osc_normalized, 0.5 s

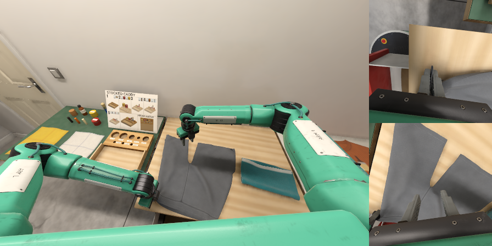R 552 -49 335, 0 0 -100, 43 -91 0, 44. L 317 148 178, 1 -1 -100, 96 -29 1, 4. Base. Camera 137 -4 914, 70 -4 -71, -6 -100 0

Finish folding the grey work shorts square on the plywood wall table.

[-0.003, -0.002, -0.281, 0.000, 0.000, 0.000, 0.19, 0.000, 0.000, 0.000, 0.000, 0.000, 0.000, 0.93, 0.000, 0.000, 0.000]
